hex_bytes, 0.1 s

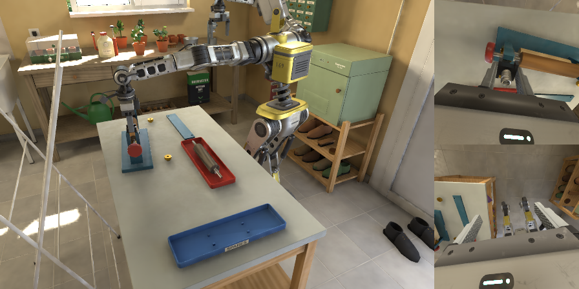R 13 308 1770, 0 100 0, 76 0 64, 110. L -344 530 1032, 0 100 0, -28 0 96, 36. Base. Camera 720, 0 51 86, 100 0 0

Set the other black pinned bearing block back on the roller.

8008008008008008000007FF802881800800800FF3800800800
